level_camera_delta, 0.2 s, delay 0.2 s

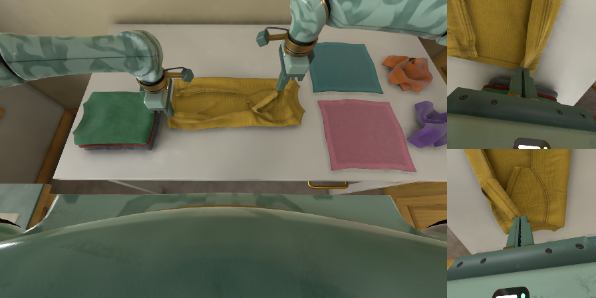R 175 404 365, 1 100 -1, 1 1 100, 2. L -173 457 307, 0 100 -1, 0 -1 -100, 2. Base. Head 0 69. Camera 1291, 0 93 36, 100 0 0

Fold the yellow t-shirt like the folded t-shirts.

R501536542501500500498 L500510511500500500498 B500500500
